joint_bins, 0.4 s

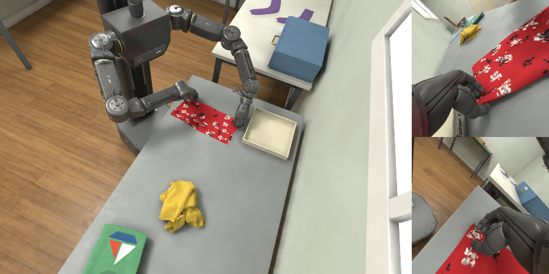R joints 72 26 -88 108 93 -57 -34, 370 54 812, -1 2 -100, -33 94 2, 23, tips 12 24 103, 17 58 104, 4 60 105, -10 58 102, -24 59 92. L joints 87 34 -104 62 125 -46 -50, 642 158 812, 1 -2 -100, -47 88 -2, 25, tips 13 -22 104, 18 -59 105, 3 -61 105, -10 -58 103, -23 -60 92. Torso joints 624. Base. Camera 1002 -534 1797, -33 43 -84, 68 73 10

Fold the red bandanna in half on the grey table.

128 128 128 129 127 128 129 0 128 134 127 128 122 127 128 123 128 128 124 128 128 124 128 128 129 128 129 128 129 129 0 128 123 127 128 132 127 128 132 127 128 131 128 128 131 128 128 128 128 128
